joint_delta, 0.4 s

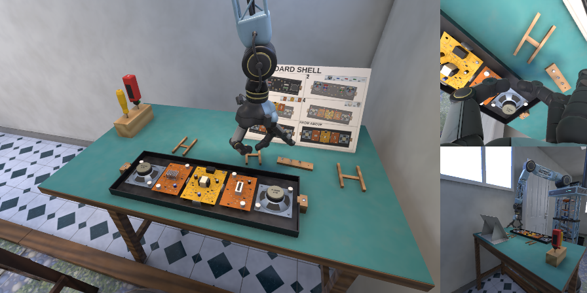R joints 13 72 -11 101 54 13 -33, 609 -227 95, 0 0 -100, 79 -61 0, 11, tips 0 -18 158, 30 124 157, 0 16 160, -30 122 159. Torso joints 910. Base. Camera 87 -413 523, 69 41 -60, 48 -88 -4

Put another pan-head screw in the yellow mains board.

R470569395346485632663501t500500500i500501500m500500500r500504497
